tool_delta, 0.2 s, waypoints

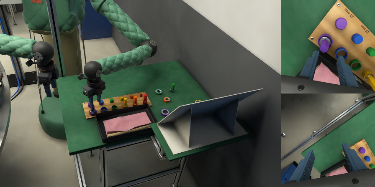R -367 760 893, 0 100 0, 5 0 100, 59. L -178 893 970, 0 100 0, 68 0 74, 38. Base. Camera 1771, 5 64 76, 100 -7 0

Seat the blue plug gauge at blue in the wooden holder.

R500500500499501501500 L445561500500500498500 B500500500
